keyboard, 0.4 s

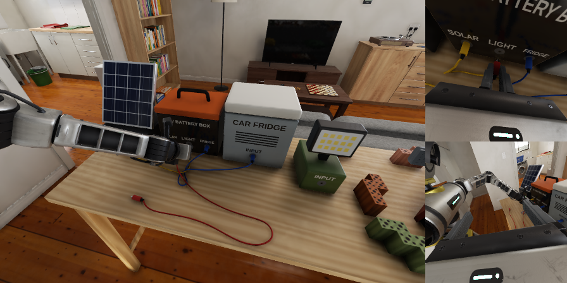R 220 134 87, -94 7 35, 35 5 94, 110. L -108 435 488, 17 67 72, 97 0 -23, 13. Base. Camera 489, 0 62 78, 100 0 0

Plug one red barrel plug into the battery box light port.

L> d1 w4 x13
